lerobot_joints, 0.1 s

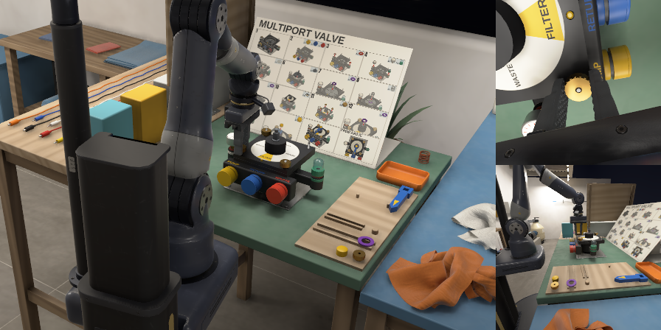R joints 1 19 100 0 60 96, 430 -7 122, 0 0 -100, -99 12 0, 26. Torso joints 479. Base. Camera -966 -470 870, 84 27 -48, 32 -95 4
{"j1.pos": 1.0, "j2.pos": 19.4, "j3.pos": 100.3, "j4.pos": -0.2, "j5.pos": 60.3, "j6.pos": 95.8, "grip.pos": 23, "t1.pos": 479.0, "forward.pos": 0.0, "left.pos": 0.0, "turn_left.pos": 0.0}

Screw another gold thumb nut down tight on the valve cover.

{"j1.pos": 1.0, "j2.pos": 19.4, "j3.pos": 100.5, "j4.pos": -0.1, "j5.pos": 60.2, "j6.pos": 123.8, "grip.pos": 15, "t1.pos": 478.9, "forward.pos": -0.1, "left.pos": 0.1, "turn_left.pos": 0.0}
